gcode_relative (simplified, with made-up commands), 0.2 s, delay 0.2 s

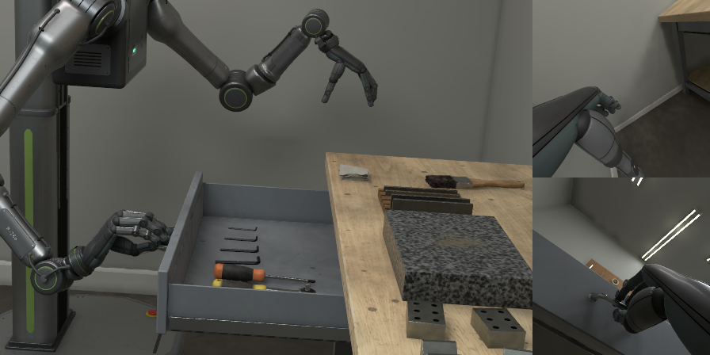R 301 -614 49, 100 -1 -9, 9 1 100, 0, tips 18 47 147, 29 66 149, 4 63 146, -15 68 145, -33 69 130. L 729 265 200, 0 0 -100, -100 0 0, 114, tips 18 13 147, 25 -124 148, 5 -124 149, -15 -125 145, -33 -123 122. Camera 520 -2346 690, -1 96 -28, 100 2 6

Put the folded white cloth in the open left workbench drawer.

T1 G91 G1 X0.5 Y0.1 Z-0.1 A0.0 B0.0 C0.0 S29.4
T1 M100 (index) -1.8 -0.2 0.4
T1 M100 (middle) -0.3 0.9 1.0
T1 M100 (little) 0.0 2.8 0.2
